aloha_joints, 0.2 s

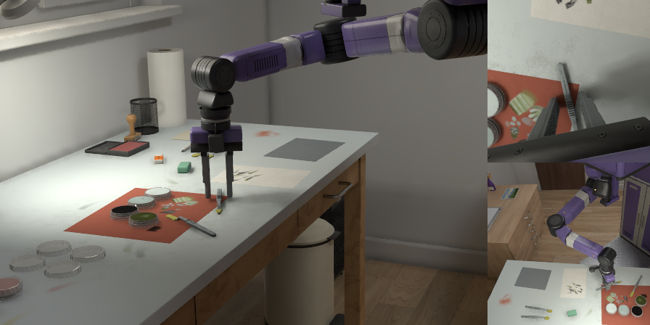R joints -5 82 -98 103 80 -85 128, 605 403 799, 0 0 -100, -32 -95 0, 36. Torso joints 340. Camera -1026 908 1342, 91 -32 -27, -34 -94 -3
[-0.094, 1.427, -1.702, 1.799, 1.401, -1.476, 2.232, 0.33, 0.340]

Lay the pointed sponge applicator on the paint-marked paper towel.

[-0.093, 1.424, -1.705, 1.799, 1.396, -1.474, 2.232, 0.33, 0.340]
